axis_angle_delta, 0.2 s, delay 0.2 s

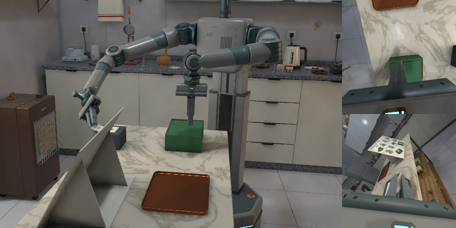R 825 -330 95, 67 68 -29, 20 -54 -82, 12. L 705 94 142, 0 0 -100, 38 -92 0, 0. Base. Camera 2043 681 595, -86 -44 -28, -46 89 2

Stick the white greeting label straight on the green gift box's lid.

right position: -0.1 0.2 0.6; rotation: -0.20 0.15 0.97 0.1
left position: 0.0 0.0 0.0
base: 0.0 0.0 0.0
